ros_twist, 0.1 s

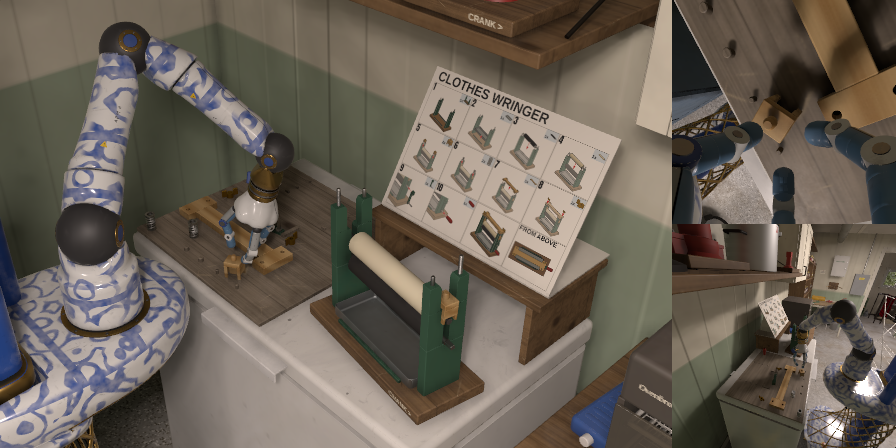R 384 14 86, -16 28 -95, 48 -81 -32, 38, tips 0 -27 147, 23 13 147, -24 13 147. Base. Camera -438 -1190 1121, 55 62 -56, 74 -67 -1

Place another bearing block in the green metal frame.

twist: {linear: {x: -0.018, y: 0.021, z: -0.076}, angular: {x: 0.00, y: 0.00, z: 0.00}}
gripper: {position: 0.045}
thumb: {thumb_x: 0.000, thumb_y: -0.015, thumb_z: 0.000}
index: {index_x: 0.015, index_y: 0.005, index_z: 0.000}
middle: {middle_x: -0.010, middle_y: 0.005, middle_z: 0.000}
cmd_vel: {linear: {x: 0.000, y: 0.000}, angular: {z: 0.00}}
